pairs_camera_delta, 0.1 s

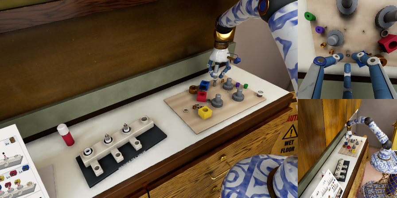R 329 -112 890, 9 78 62, -99 11 2, 25, tips 0 -20 147, 18 11 147, -18 10 147. Base. Camera 562, -9 -78 -62

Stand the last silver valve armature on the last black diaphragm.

position x=+0 y=+8 z=+7 grip=+1 thumb thumb_x=+0 thumb_y=+0 thumb_z=+0 index index_x=+0 index_y=+0 index_z=+0 middle middle_x=+0 middle_y=+0 middle_z=+0 | base forward=+0 left=+0 turn_left=+0.0
